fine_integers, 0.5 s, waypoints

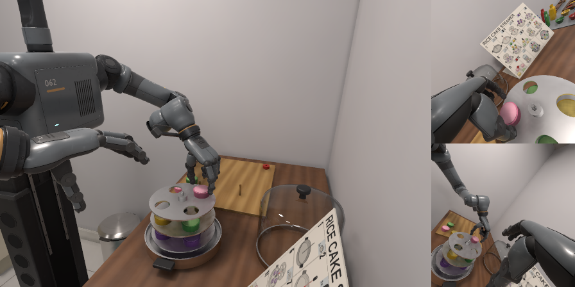R 436 -290 332, 25 44 -86, 44 75 50, 96, tips 17 -13 122, 29 106 123, 6 107 125, -18 107 121. L 521 -4 175, 1 0 -100, -91 42 -1, 39, tips 17 -8 124, 27 -84 125, 6 -44 75, -13 -40 66. Base. Camera 705 -627 544, -22 91 -35, 97 24 1
43554,-28984,33180,7599,28091,7624,9600,1685,-1270,12194,2906,10597,12349,560,10701,12461,-1797,10680,12108,52077,-395,17515,-16866,26395,-108,3913,1673,-839,12359,2693,-8400,12510,560,-4403,7462,-1312,-4032,6627,0,0,0

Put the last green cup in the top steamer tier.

43531,-28969,33193,7598,28090,7621,9600,1682,-1267,12195,2905,10593,12351,560,10697,12462,-1797,10676,12109,48802,7542,18435,-13724,28134,-145,3872,1668,-785,12360,2716,-8432,12511,560,-4392,7398,-1319,-4046,6605,9,2,-2
